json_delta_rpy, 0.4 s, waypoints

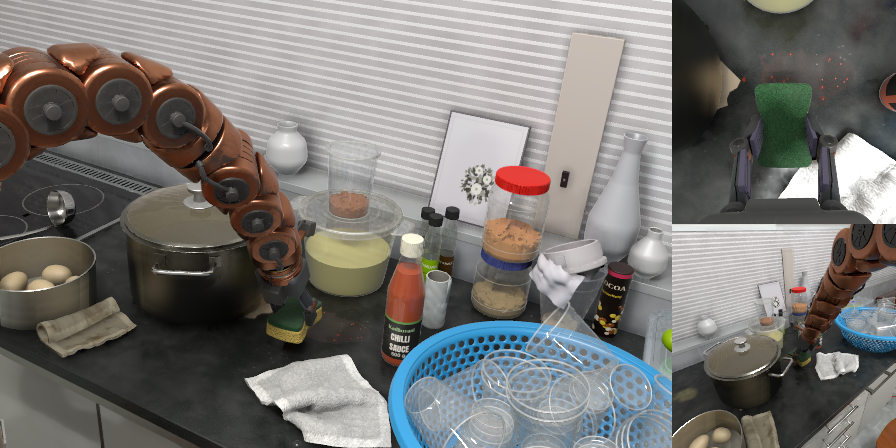R 605 339 62, 24 36 -90, 84 -54 0, 48. Camera 452 -641 725, 19 87 -45, 98 -19 6

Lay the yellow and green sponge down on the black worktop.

{"arm": {"position": {"x": -43.6, "y": -4.0, "z": -28.1}, "rotation": {"roll": -0.4, "pitch": 0.5, "yaw": 0.1}, "grip": 0.48}}
